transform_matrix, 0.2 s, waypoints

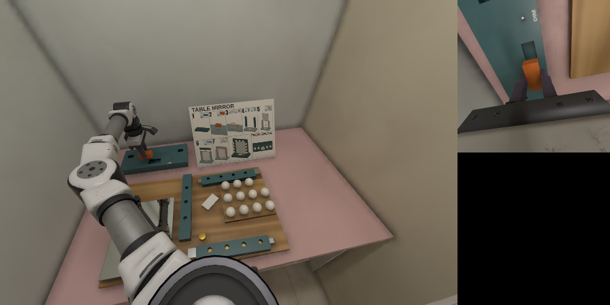R 885 257 103, 0 1 -100, -100 2 0, 27. Base. Head -12 44. Camera 250 -16 663, 70 -14 -70, -20 -98 0
matrix: -0.021 -1.000 -0.003 0.885 -1.000 0.021 0.008 0.257 -0.007 0.003 -1.000 0.103; gripper: 0.027
base: 0.000 0.000 0.000
head: -0.204 0.776

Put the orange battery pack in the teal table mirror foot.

matrix: -0.021 -1.000 0.002 0.886 -1.000 0.021 -0.011 0.238 0.011 -0.002 -1.000 0.083; gripper: 0.000
